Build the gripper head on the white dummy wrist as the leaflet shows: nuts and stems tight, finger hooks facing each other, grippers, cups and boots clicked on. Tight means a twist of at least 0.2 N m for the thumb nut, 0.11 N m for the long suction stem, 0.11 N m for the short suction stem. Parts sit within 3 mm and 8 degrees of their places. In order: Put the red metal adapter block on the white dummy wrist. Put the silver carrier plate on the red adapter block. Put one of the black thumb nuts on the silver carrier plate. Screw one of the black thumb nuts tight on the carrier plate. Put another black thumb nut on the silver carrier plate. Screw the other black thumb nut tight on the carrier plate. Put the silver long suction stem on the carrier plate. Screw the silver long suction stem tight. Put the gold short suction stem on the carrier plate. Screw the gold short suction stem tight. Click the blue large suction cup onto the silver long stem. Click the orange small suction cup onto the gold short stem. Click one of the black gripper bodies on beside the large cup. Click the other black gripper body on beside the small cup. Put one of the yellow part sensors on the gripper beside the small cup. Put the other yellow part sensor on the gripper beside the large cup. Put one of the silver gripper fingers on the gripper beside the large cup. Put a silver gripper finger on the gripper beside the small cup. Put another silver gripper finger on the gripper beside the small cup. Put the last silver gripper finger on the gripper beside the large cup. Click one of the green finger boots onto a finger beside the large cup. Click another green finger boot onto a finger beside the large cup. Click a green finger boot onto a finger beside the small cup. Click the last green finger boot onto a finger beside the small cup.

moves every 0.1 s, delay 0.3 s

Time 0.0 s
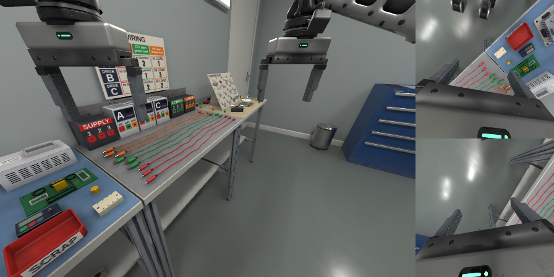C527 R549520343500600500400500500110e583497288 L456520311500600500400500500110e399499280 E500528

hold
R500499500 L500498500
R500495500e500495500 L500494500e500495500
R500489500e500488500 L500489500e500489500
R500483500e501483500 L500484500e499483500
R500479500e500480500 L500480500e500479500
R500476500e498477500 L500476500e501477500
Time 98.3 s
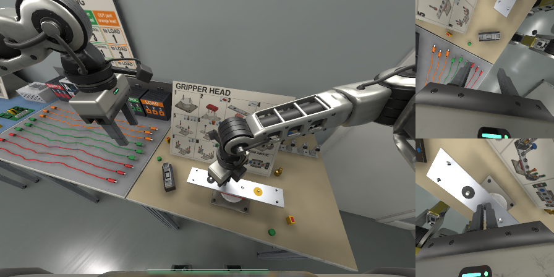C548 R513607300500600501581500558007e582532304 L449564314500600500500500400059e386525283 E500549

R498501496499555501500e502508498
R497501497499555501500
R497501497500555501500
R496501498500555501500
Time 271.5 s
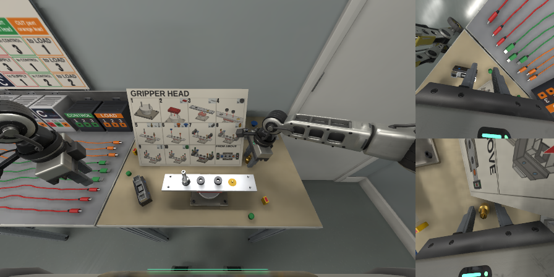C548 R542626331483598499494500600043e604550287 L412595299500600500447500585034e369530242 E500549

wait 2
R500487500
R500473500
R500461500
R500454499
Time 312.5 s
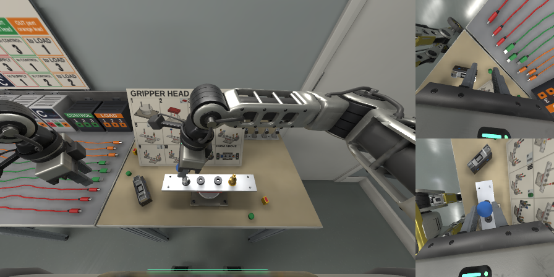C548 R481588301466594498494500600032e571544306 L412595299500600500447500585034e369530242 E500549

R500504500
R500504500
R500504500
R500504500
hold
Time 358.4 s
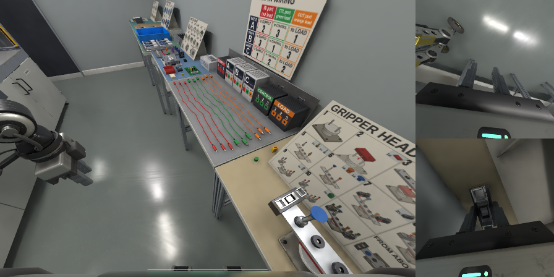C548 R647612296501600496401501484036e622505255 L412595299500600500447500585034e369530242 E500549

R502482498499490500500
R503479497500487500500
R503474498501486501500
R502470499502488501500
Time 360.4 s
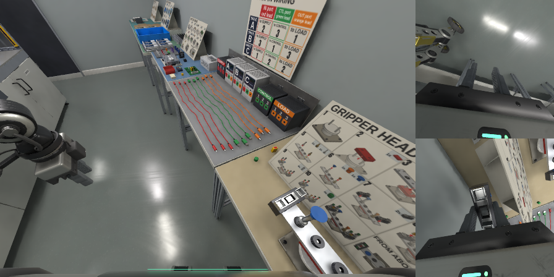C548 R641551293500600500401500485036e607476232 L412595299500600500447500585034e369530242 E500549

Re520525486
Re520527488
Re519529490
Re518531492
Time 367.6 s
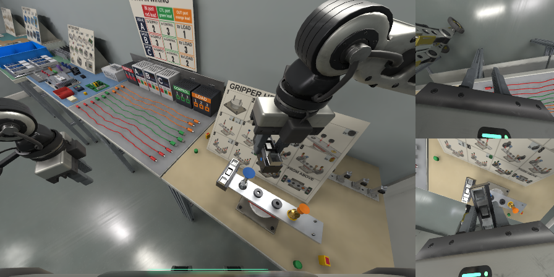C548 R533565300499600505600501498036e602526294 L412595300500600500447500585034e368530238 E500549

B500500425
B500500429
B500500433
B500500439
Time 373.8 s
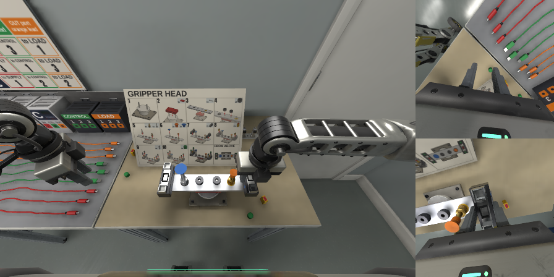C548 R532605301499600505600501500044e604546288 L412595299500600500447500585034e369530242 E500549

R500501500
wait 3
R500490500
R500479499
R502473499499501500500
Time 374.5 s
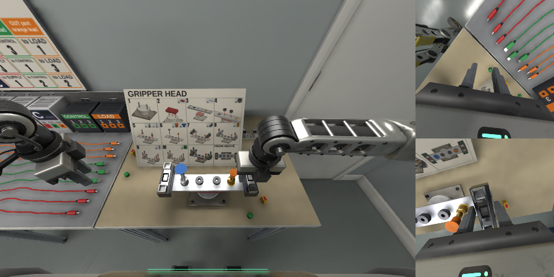C548 R532605301500600505600501500043e604546288 L412595299500600500447500585034e369530242 E500549

R506474497498504500500
R515483492496513500500
R522493488493521500500
R524498486492525501500
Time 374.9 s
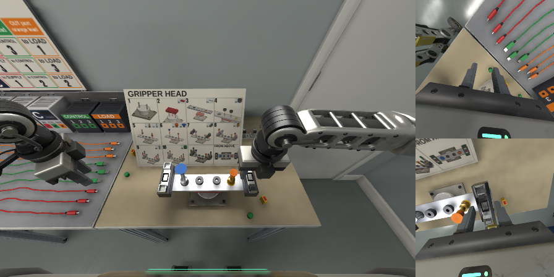C548 R532597301499600504600501499043e604543289 L412595299500600500447500585034e369530242 E500549

R522500487492526502493
R518504489492527503500
R515508490493527504500
R511513493493526504500
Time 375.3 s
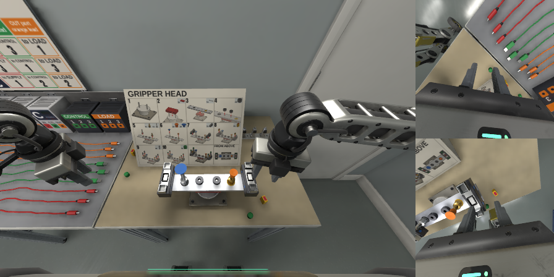C548 R540593296499600496596500472043e611540282 L412595299500600500447500585034e369530242 E500549

R507518495494526505500e510500479
R502521498494526506500e508502482
R499522499495526506500e507503483
R498523500496525506500
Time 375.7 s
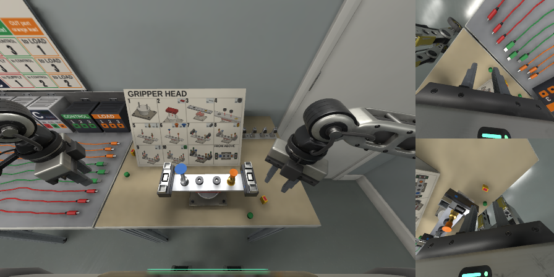C548 R547596292489599487577500437036e619540270 L412595299500600500447500585034e369530242 E500549

R498523501497523506500
R499521501498518505500
R499517500499513504500
R499509500499507502500
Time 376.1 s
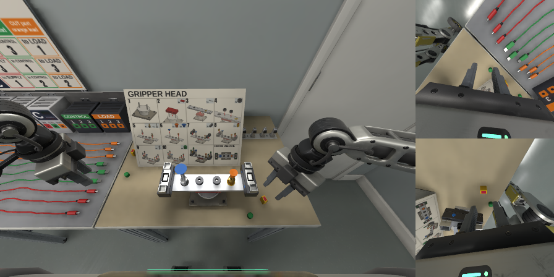C548 R547606291475596487547500412036e622542263 L412595299500600500447500585034e369530242 E500549

hold
hold
R500500500
hold
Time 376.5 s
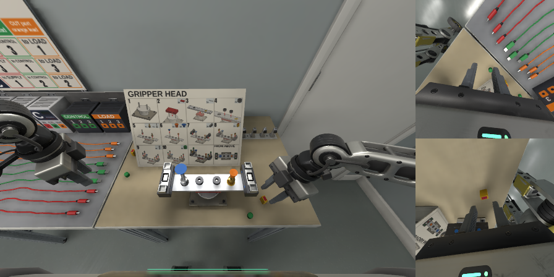C548 R547613291467594490528499404036e623543259 L412595299500600500447500585034e369530242 E500549

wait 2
R500512498
R500523497500499501500
R500524498
R500519500
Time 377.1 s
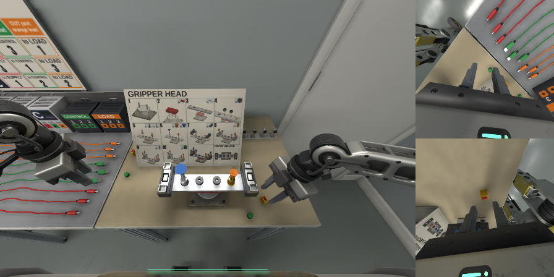C548 R547613292468594490528500404036e623543259 L412595299500600500447500585034e369530242 E500549

R500511500
hold
hold
R500500500500500499464
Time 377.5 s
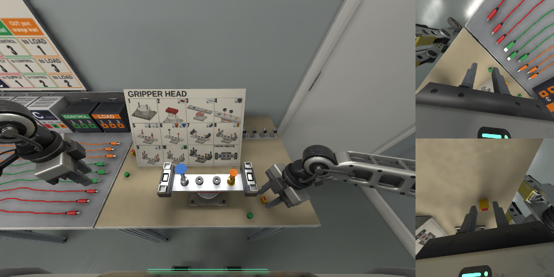C548 R547623291467594490529500404036e622547260 L412595299500600500447500585034e369530242 E500549

hold
hold
hold
hold
hold
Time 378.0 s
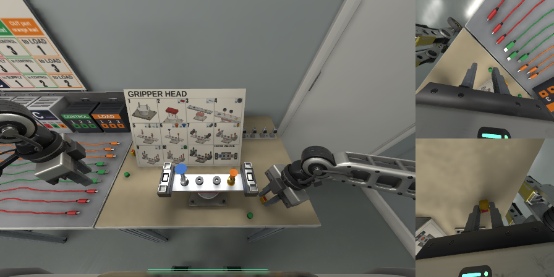C548 R547623291468594490529499404019e622547260 L412595299500600500447500585034e369530242 E500549

R500488500
R499474501
R497463502500503500500
R495457503500507500500
R494454505500509500500
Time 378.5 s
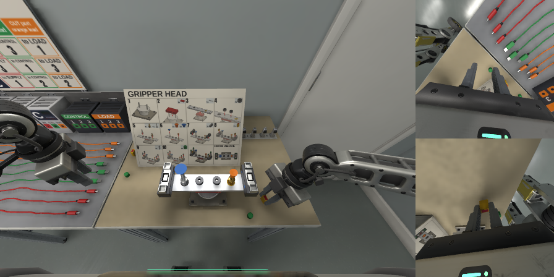C548 R547619291468594490529500404019e622546260 L412595299500600500447500585034e369530242 E500549

R492454506500510501500
R490455507499511501500e498488508
R486459509499511500500e495489516
R477474514500510500500
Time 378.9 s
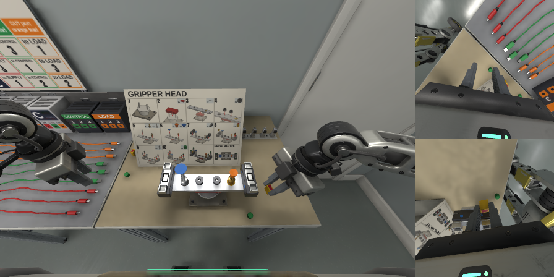C548 R544601293467594494519500402019e624541259 L412595299500600500447500585034e369530242 E500549

R471491518500508500500
R477505515
R487512509500502500500
R495510503
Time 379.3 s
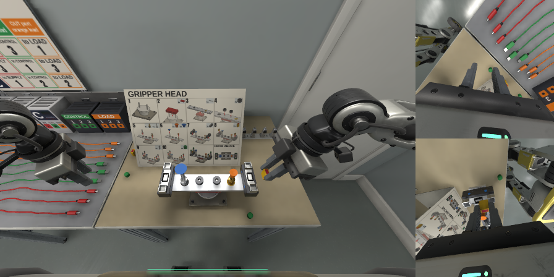C548 R537586298466594499503500400019e622537266 L412595299500600501447500585034e369530242 E500549

hold
hold
R500500500
hold
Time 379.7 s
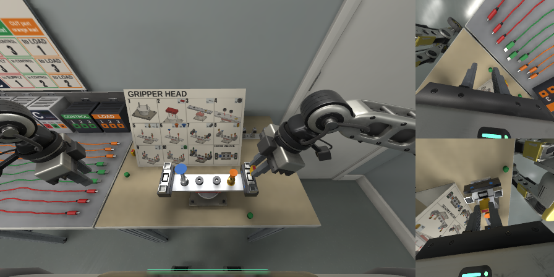C548 R532590301466594499500499400019e617541274 L412595299500600500447500585034e369530242 E500549

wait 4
R500505500
R499510500
R499510499
R500508500
R501506500
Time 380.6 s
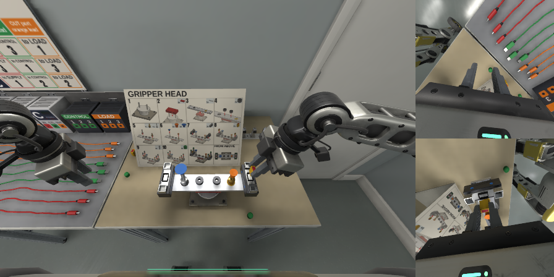C548 R532591301466594499500499400019e617541274 L412595299500600500447500585034e369530242 E500549

R500505500
R500504500
hold
R500502500
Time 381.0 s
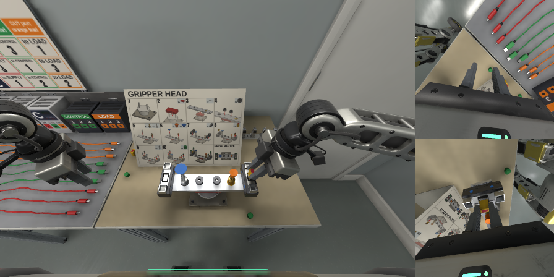C548 R531595301466594499500499400019e617543273 L412595299500600500447500585034e369530242 E500549

hold
hold
hold
R500501500
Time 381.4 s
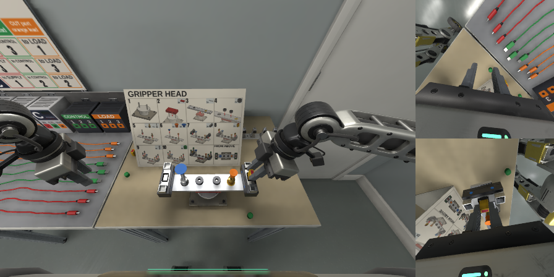C548 R531596301466594499500500400019e617543273 L412595299500600500447500585034e369530242 E500549

R500503500
R500504500
R500504500
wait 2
R500502500500500500514
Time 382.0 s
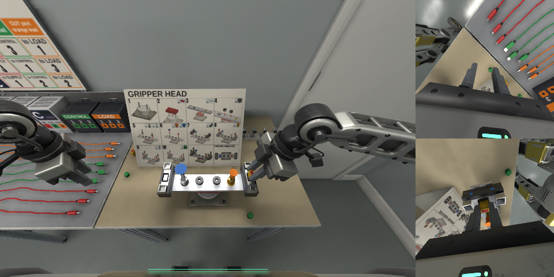C548 R531597301466594499500499400019e617544273 L412595299500600500447500585034e369530242 E500549

R500502500500500500510
hold
hold
hold
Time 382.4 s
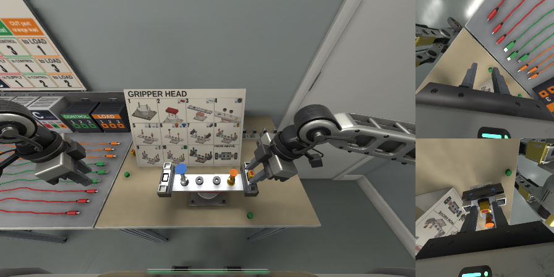C548 R532597301466594499500499400033e617544273 L412595299500600500447500585034e369530242 E500549

hold
R500491502 L502503513502505497500
R502483501 L505509527503510494500
R513485498500500494500 L506514536504515491500
R525492496500500488500 L508516539505519488505
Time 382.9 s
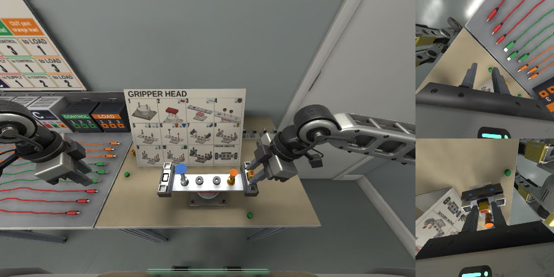C548 R532597301466594499500499400029e617544273 L412595300501600501447500585034e369530242 E500549

R530501495501500483500 L508516539506521486500
R530507495501500481500 L508515538505521485497
R526508496500500483500 L508515537503522485500
R520506497500500487500e499496503 L508515536502521486500
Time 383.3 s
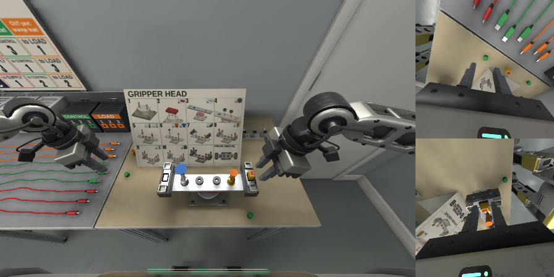C548 R539591300477597500500500400029e618540272 L415601315517598505470501595039e370531251 E500549

R511504498500500493500 L508515536501520487500
L507514534500518488500
L506511527500513490500
R500500500 L504508520500508494500
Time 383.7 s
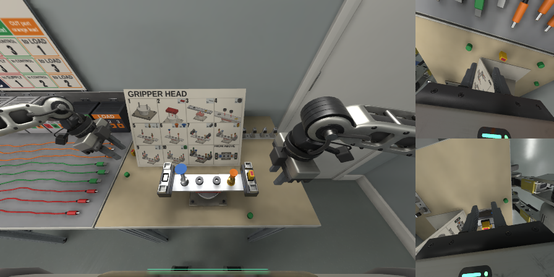C548 R549595298499600500500500400029e617539273 L419608331539592499501501600036e374535264 E500549

L501505511501504498500
hold
hold
hold
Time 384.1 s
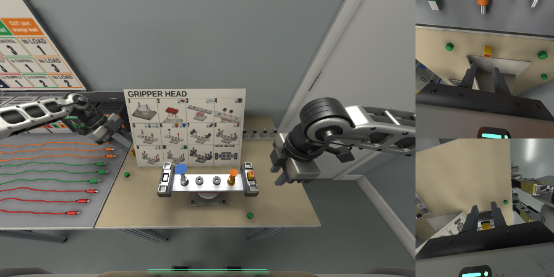C548 R549595298500600500500500400029e617539274 L421612342549586490519501598036e383541279 E500549

hold
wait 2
L499512499
L497523498
L498525498
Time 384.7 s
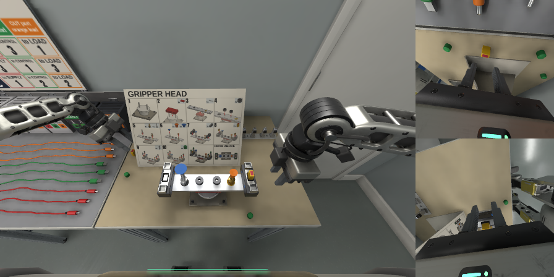C548 R549595298500600500500500400029e617539274 L421613342549587491519500598036e384541280 E500549

L499520499e506506505
L500511499
L500503500500500500500
hold
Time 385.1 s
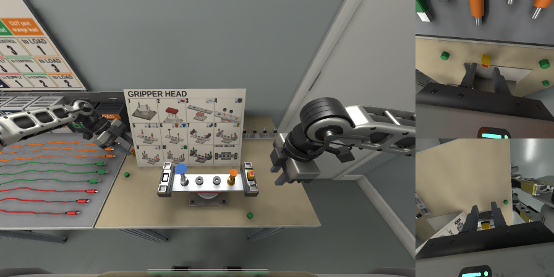C548 R549595298500600500500500400029e617539274 L420620342549587491519500598036e385544281 E500549

L500500500500500500464
hold
hold
hold
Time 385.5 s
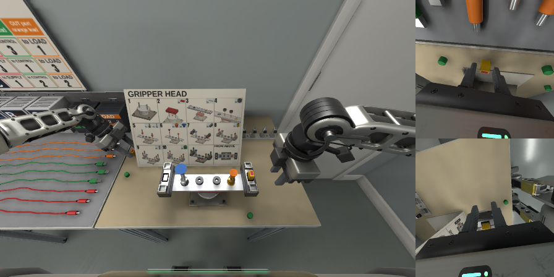C548 R549595298500600500500500400029e617539274 L420623341549586491519500598036e386545282 E500549

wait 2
L500486500
L500470500
L500456501500499500500
L501449500499498500500
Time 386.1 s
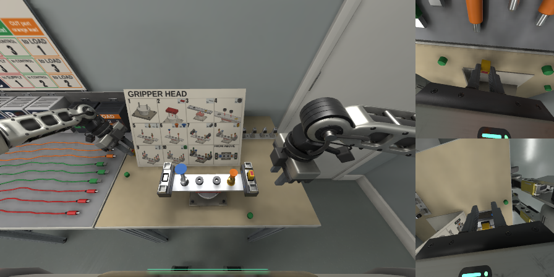C548 R549595298500600500500500400029e617539274 L420622341549587491519500598019e386545281 E500549

L502446498499497500500
L506448494500496500500
L518458485500496499500
L531471475500496499500
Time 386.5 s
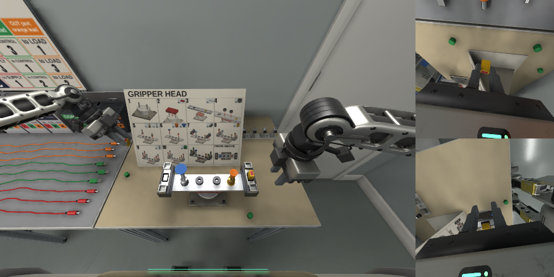C548 R549595298500600500500500400029e617539274 L420603341549587492517500599019e382538278 E500549

L538484469499496500500
L540493466499496500500
L541499465500497499500
L542500464500497499500
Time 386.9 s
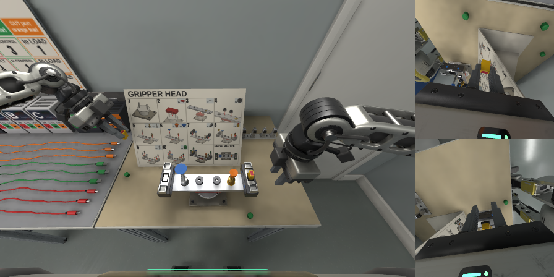C548 R549595298500600500500500400029e617539274 L430587333549587495510499599019e377531270 E500549

L542500464500496499500
L541500465500496499500e500496500
L540501466499497500500
L537502469499498500500
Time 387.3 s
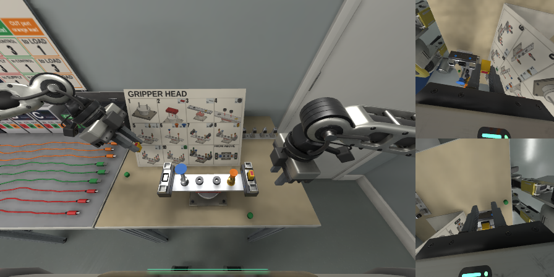C548 R549595298500600500500500400029e617539274 L448586318550587498505499600019e374531265 E500549

L528508476
L518512485500499499500
L508508493
hold
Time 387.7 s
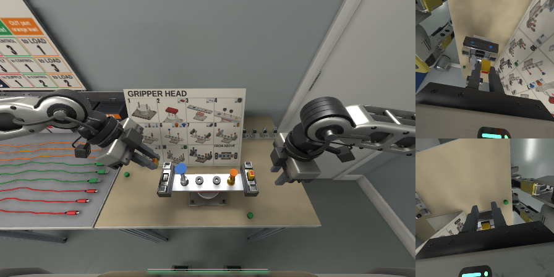C548 R549594298500600500500500400029e617539274 L464586304550587500501500600019e375530266 E500549

L500500500
hold
hold
hold
hold
